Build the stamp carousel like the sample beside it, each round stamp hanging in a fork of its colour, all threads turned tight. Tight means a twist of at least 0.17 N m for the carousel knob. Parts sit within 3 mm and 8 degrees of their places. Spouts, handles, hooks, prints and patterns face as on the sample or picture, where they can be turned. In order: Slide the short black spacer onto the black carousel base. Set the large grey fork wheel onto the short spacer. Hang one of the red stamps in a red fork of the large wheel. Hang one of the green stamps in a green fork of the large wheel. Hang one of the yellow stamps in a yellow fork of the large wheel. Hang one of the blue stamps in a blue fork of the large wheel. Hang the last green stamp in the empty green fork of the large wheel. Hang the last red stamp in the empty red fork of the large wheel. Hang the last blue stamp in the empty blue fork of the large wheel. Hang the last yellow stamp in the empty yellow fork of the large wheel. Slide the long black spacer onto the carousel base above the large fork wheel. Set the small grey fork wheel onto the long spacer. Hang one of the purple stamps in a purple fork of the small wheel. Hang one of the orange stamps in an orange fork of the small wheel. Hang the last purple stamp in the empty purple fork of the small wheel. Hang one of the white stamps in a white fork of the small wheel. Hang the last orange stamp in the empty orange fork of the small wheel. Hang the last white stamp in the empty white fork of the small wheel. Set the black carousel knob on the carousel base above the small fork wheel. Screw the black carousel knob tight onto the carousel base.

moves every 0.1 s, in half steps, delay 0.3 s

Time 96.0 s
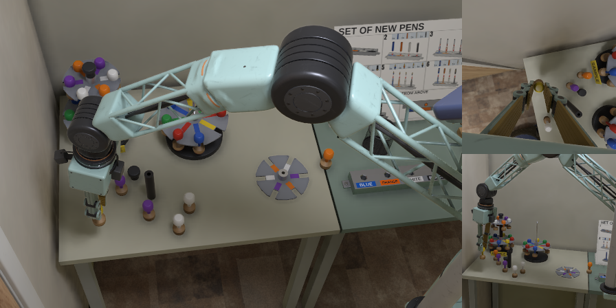C555 R437834442488599502520500598028e544685420

R595516557498512496500
R592516560501512496500
R588516562501510496500
R586516568501510496500
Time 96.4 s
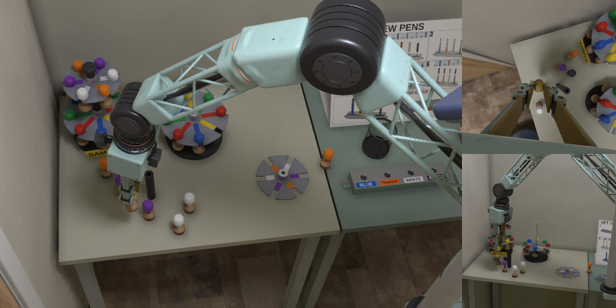C555 R457835452489599503528501596028e554674426

R584516571501510496500
R581516572501510496500
R578516575500512497500
R576514578500512497500
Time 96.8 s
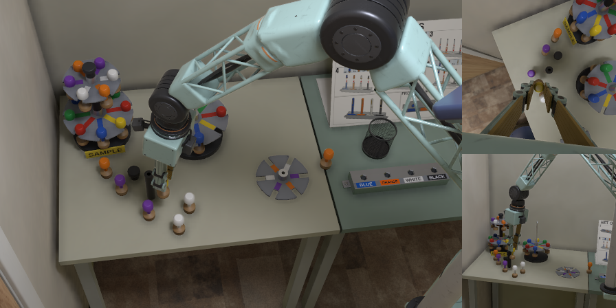C555 R476838466489599503536501593028e562669434

R575514580501510498500
R571516581502510497500
R572516583502512497500
R569516583502512497500
